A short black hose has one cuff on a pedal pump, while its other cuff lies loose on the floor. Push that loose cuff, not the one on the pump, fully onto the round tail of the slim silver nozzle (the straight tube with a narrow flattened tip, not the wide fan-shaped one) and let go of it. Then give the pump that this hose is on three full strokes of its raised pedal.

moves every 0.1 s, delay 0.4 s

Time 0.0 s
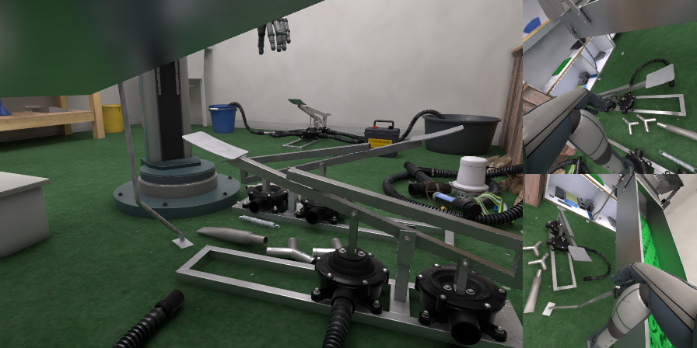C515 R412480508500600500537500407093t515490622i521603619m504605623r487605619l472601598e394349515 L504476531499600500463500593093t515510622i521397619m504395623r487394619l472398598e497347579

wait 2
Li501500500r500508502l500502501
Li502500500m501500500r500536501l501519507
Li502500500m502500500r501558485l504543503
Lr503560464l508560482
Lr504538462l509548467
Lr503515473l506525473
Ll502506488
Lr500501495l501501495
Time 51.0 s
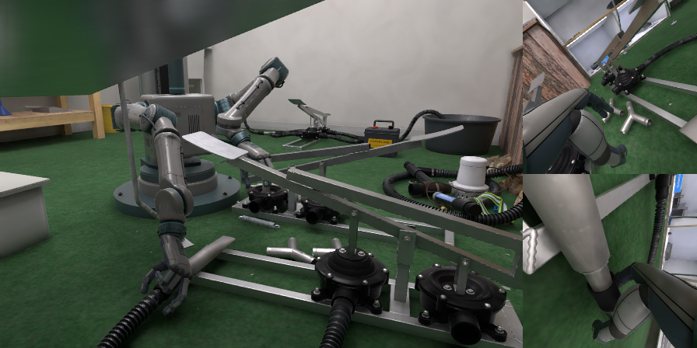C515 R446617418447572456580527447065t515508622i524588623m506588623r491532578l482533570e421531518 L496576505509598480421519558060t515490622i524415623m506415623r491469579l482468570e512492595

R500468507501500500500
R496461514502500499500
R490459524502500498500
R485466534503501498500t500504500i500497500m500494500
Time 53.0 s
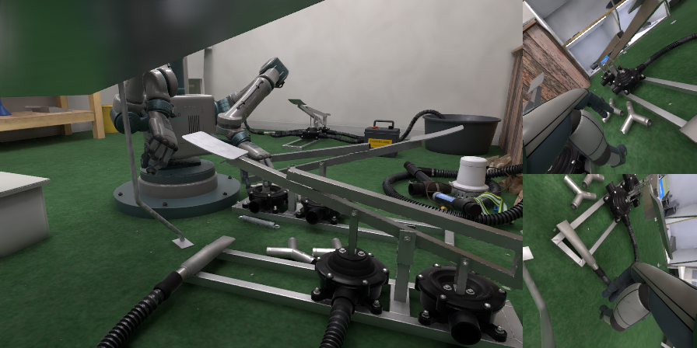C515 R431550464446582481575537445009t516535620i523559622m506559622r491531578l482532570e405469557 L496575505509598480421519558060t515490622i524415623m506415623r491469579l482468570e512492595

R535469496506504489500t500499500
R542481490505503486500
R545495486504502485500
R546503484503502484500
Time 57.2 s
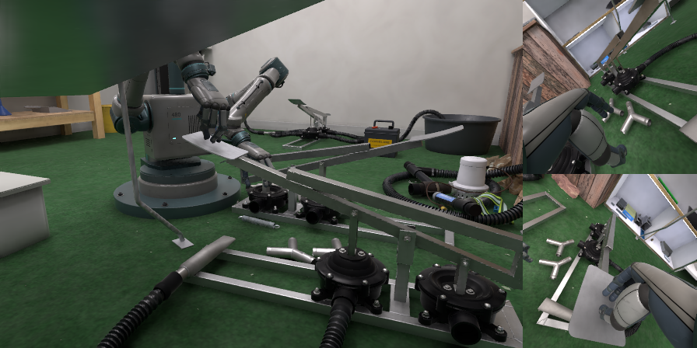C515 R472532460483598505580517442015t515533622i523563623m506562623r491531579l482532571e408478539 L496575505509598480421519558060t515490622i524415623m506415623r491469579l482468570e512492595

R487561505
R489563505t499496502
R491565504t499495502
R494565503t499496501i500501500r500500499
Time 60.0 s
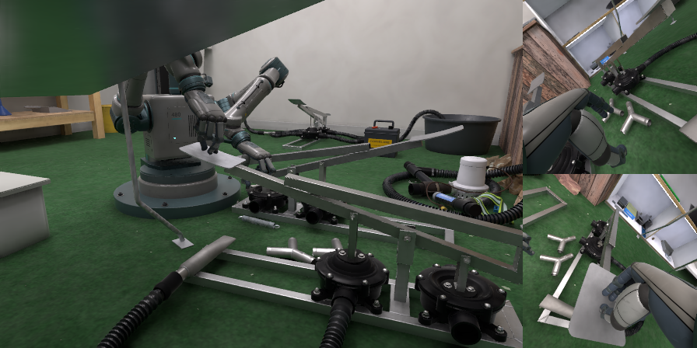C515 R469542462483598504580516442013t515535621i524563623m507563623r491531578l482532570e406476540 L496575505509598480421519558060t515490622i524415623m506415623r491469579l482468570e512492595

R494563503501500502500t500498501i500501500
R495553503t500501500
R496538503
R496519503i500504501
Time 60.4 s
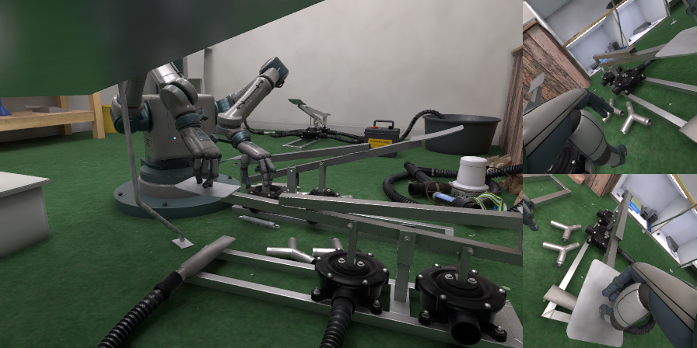C515 R465564463483599504580516442014t515533622i524562623m507562623r491531578l482532570e407479537 L496575505509598480421519558060t515490622i524415623m506415623r491469579l482468570e512492595

R495503504i500506501
R495483503i500506501
R496468502i500506501m499501501
R498461501
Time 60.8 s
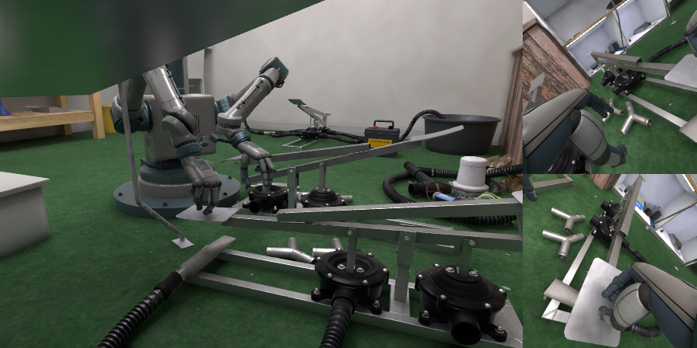C515 R465580463484599504580515441013t515532623i523559622m507561622r491531578l482532570e409484532 L496575505509598480421519558060t515490622i524415623m506415623r491469579l482468570e512492595

R500459500i501505501
R503457499501500501500
R506455497i501501500m500501500
R511455495i500497499
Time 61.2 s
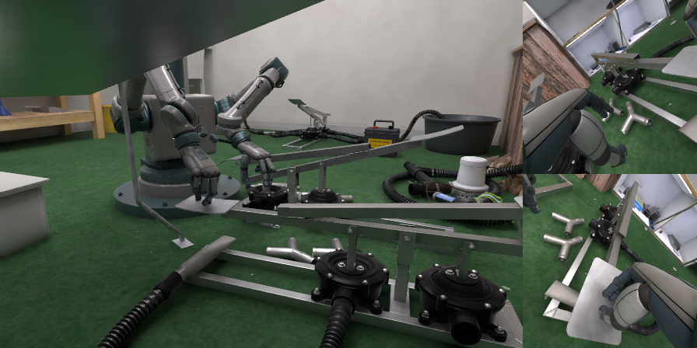C515 R464571463484599504580516442015t515532622i523562623m506562623r491531578l482532570e407480536 L496575505509598480421519558060t515490622i524415623m506415623r491469579l482468570e512492595

R514457494m501500499e507503501
R516457493499500500500
R516455495t499492500i500506500m500506500
R514457504501499500500t500477499i500518500m500518500
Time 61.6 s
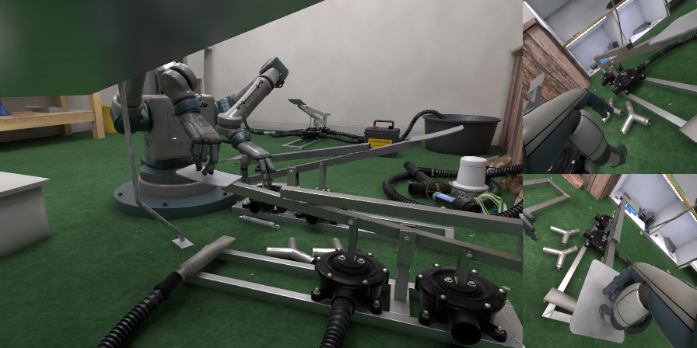C515 R466550463483598504580516442016t516534622i524566623m506563623r491531578l482532570e405476540 L496575505509598480421519558060t515490622i524415623m506415623r491469579l482468570e512492595

R513460515t500475499i500521500m500521500
R510469529502499500500t500485500
R507478542503499500500
R505485546503499500500
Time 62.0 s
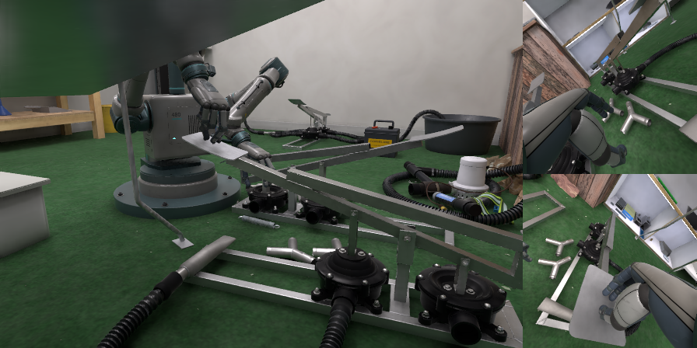C515 R472530461483598504580516442018t515531622i524564622m506564623r491531578l482532570e408478539 L496575505509598480421519558060t515490622i524415623m506415623r491469579l482468570e512492595

R504489545503499500500t500501500
R503493535503499500500
R502496523502499500500e492494510
R501499511e493497501
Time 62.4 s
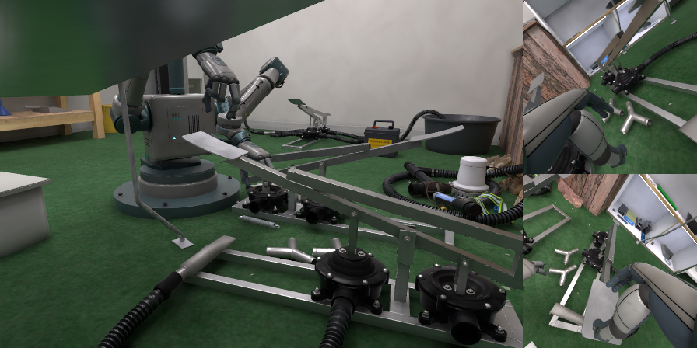C515 R477517472482598507581518444060t515509622i524585622m507585623r491531578l482532570e407475545 L496575505509598480421519558060t515490622i524415623m506415623r491469579l482468570e512492595

R500499503e497499499
hold
hold
hold
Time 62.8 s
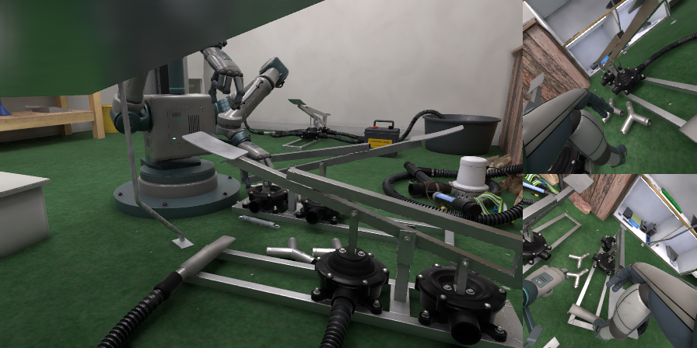C515 R478514488482598509581520445060t515510622i524585622m507585623r491531578l482532570e404469555 L496575505509598480421519558060t515490622i524415623m506415623r491469579l482468570e512492595

R500500500
hold
hold
hold
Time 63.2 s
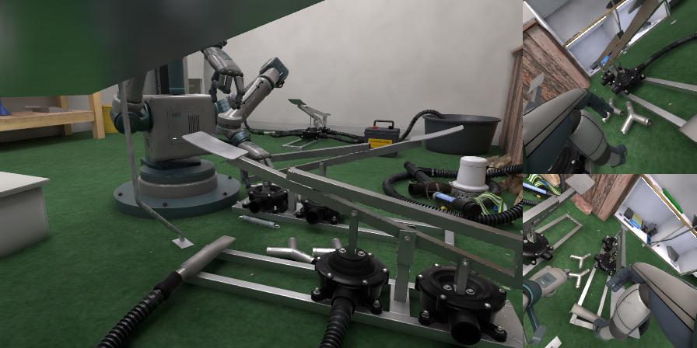C515 R478513488482598510581520446060t515510622i524585622m507585623r491531578l482532570e403469555 L496575505509598480421519558060t515490622i524415623m506415623r491469579l482468570e512492595

hold
hold
hold
hold
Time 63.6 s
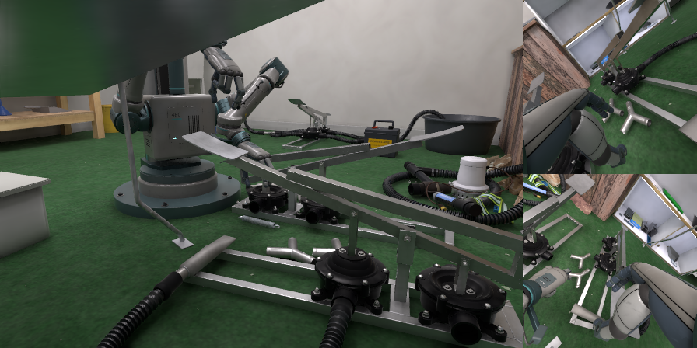C515 R478513488482598510581520446060t515510622i524585622m507585623r491531578l482532570e403469555 L496575505509598480421519558060t515490622i524415623m506415623r491469579l482468570e512492595

done
